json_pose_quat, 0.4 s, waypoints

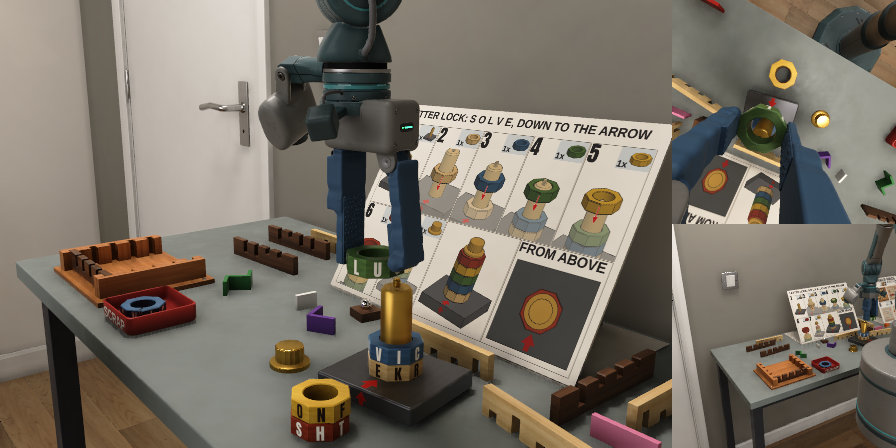R 561 -33 152, -1 -1 -100, -59 81 0, 53. Base. Camera 421 -676 340, 18 95 -24, 98 -19 0
{"arm": {"position": [0.561, -0.033, 0.152], "rotation": [0.007, 0.312, -0.950, 0.002], "gripper": 0.053}, "base": [0.000, 0.000, 0.000]}

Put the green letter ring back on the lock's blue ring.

{"arm": {"position": [0.587, -0.015, 0.145], "rotation": [0.002, 0.311, -0.950, 0.003], "gripper": 0.044}, "base": [0.000, 0.001, -0.001]}
